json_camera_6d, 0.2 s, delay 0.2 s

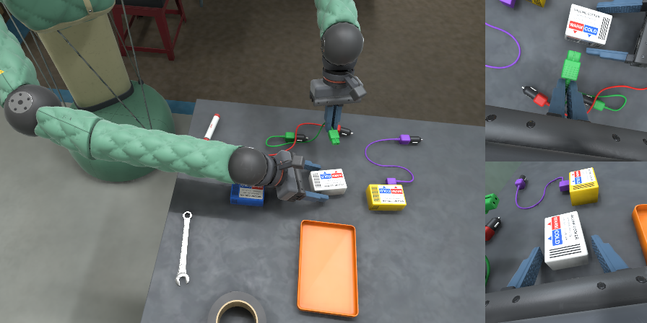R 188 52 924, 85 20 48, 11 84 -53, 76. L 220 -88 929, 4 79 62, -99 9 -6, 5. Camera 831, 0 -53 -85
{"right": {"position": [0.188, 0.052, 0.924], "rotation": [0.509, -0.506, -0.697, 0.105, 0.840, -0.532], "gripper": 0.076}, "left": {"position": [0.220, -0.088, 0.929], "rotation": [0.106, 0.611, -0.785, -0.994, 0.094, -0.061], "gripper": 0.005}}

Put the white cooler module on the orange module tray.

{"right": {"position": [0.188, 0.052, 0.924], "rotation": [0.509, -0.506, -0.697, 0.105, 0.840, -0.533], "gripper": 0.036}, "left": {"position": [0.220, -0.088, 0.928], "rotation": [0.106, 0.611, -0.785, -0.994, 0.094, -0.061], "gripper": 0.000}}
